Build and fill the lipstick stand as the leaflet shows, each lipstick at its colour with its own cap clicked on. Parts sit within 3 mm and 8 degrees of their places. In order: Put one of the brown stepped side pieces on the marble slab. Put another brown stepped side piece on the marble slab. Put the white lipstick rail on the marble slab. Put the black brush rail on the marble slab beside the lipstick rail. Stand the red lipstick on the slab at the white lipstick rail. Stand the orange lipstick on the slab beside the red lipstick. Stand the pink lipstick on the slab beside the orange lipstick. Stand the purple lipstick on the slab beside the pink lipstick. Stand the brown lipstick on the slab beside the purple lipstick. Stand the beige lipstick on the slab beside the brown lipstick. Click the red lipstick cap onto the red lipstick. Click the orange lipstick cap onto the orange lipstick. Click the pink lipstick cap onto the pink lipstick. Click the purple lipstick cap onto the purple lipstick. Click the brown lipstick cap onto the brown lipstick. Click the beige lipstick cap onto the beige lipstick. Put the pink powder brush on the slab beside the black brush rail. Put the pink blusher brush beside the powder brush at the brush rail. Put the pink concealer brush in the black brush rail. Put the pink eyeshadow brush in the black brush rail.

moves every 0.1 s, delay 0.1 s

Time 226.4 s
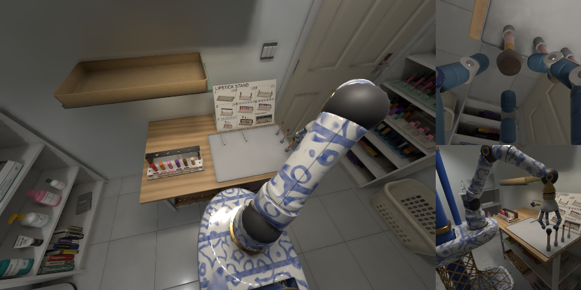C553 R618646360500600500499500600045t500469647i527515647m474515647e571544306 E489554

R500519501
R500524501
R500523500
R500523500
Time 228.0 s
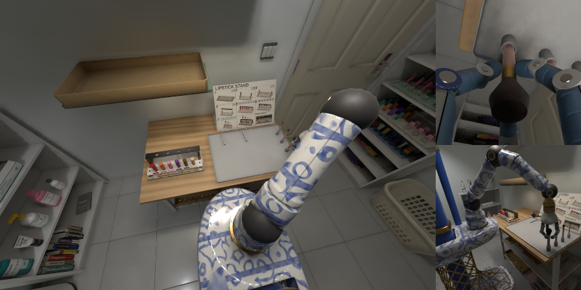C553 R618663360500600500499500600014t500486647i512507647m485508647e576550311 E489554

Rt500505500i495497500
Rt500502499i496498498m503498498
Rt500505496i492495494m508496495
R500501500t500509494i487493491m512493492
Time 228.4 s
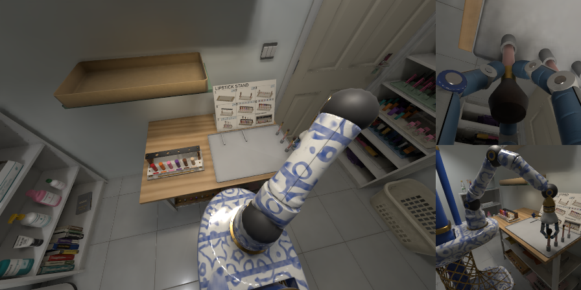C553 R618663360500600500499500600012t500487647i511506647m486508647e576550311 E489554

Rt500510495m512493493
Rt500509496
hold
hold
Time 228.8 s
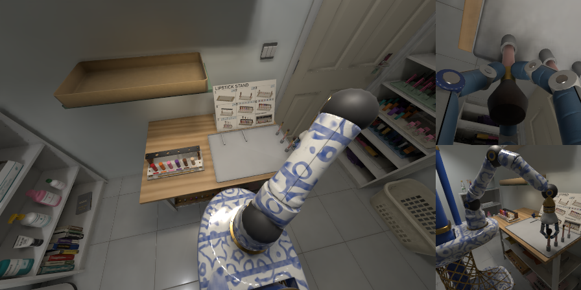C553 R618663360500600500499500600010t500488646i511506646m487507646e576550311 E489554

R500494500
R500488500
R499481500
R499475500
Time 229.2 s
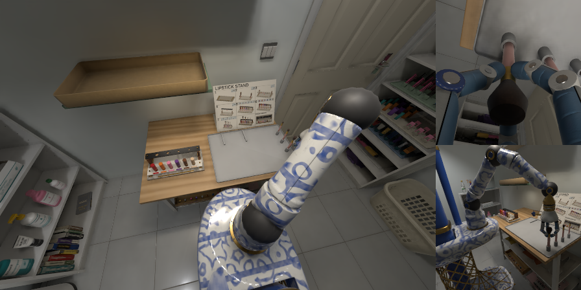C553 R618658360500600500499500600010t500488646i511506646m487507646e575548310 E489554

R494465500
R487459500
R473463499
R460472499
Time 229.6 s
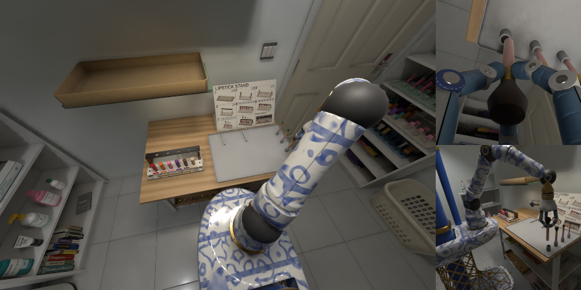C553 R611643360500600500499500600010t500488646i511506646m487507646e567541304 E489554

R452482500
R449490500
R447496500
R446499499
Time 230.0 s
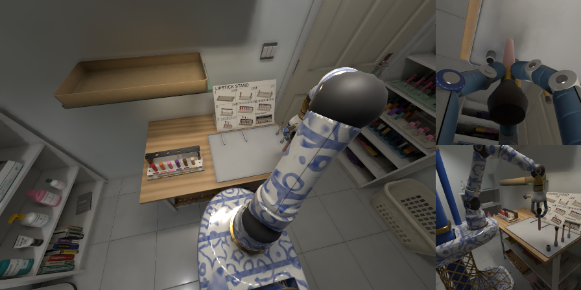C553 R590637360501600500499500600010t500488646i511505646m487507646e555535298 E489554

R446500499
R447500500
R447500500
R447500499500500501500
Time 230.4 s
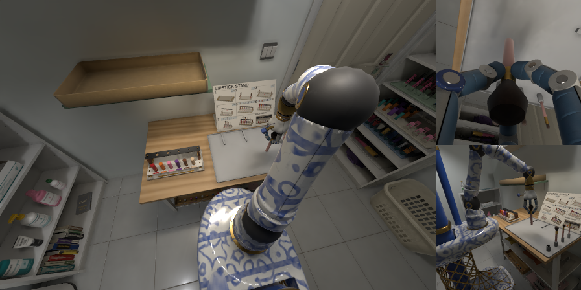C553 R567638360501600500499500600010t500488646i511505646m487508646e547531294 E489554

R447499499
R447499500
R447500500
R447500500
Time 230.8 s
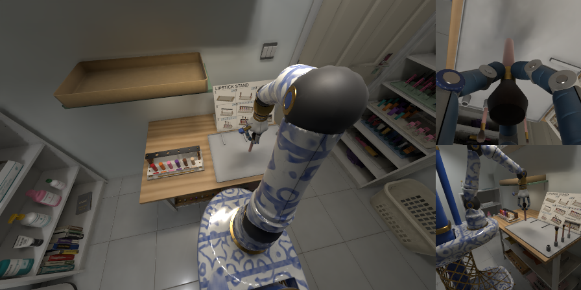C553 R541637360501600500499500600010t500488646i511505646m487508646e540530292 E489554

R447500499
R446500499
R446499499
R447499499
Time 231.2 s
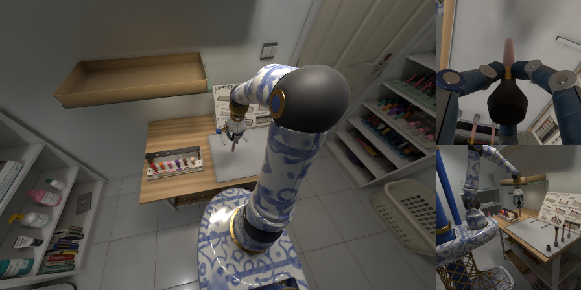C553 R521637360501600500499500600010t500488646i511505646m487508646e535530294 E489554

R448500499i488495494m511492494
R447500500
R447500500e490505515
R447500499
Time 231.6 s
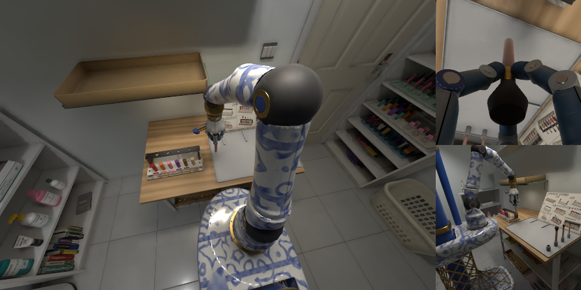C553 R498638360502600500499500600010t500488646i510506646m487507646e530533299 E489554

R447500499500500502500
R447500499
R447499499
R447499499
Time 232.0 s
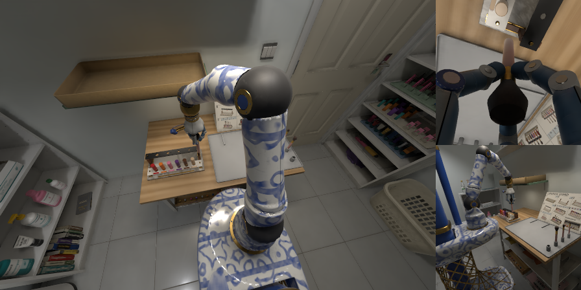C553 R475638360501600500499500600010t500488646i510506646m487507646e522537306 E489554

R447500499
R448500499
R448500499
R448500500
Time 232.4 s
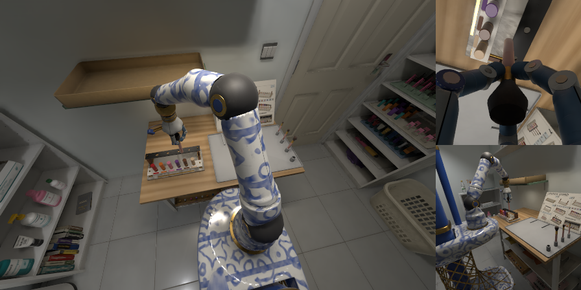C553 R449638360501600500499500600010t500488646i510506646m487507646e510544313 E489554

R447500500
R447500499
R452502499
R458504500
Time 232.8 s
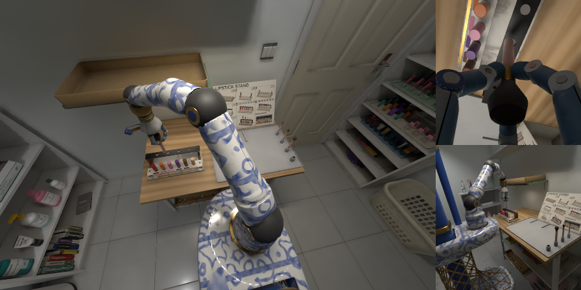C553 R429638360501600500499500600010t500488646i510506646m487507646e495556317 E489554

R471509500
R484513500
R494510501
R498505501
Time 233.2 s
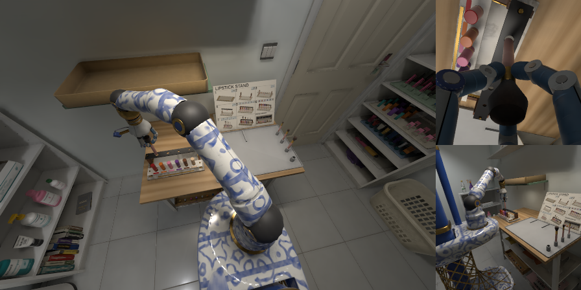C553 R421642360501600500499500600010t500488646i510506646m487507646e488563318 E489554

R500502500
hold
hold
hold
hold
